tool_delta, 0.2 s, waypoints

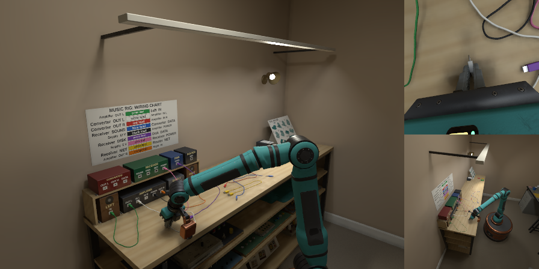R -175 717 1103, -29 91 30, 72 0 69, 10. Camera 733, 0 24 97, 100 1 0

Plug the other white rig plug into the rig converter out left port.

R504499491500500500490
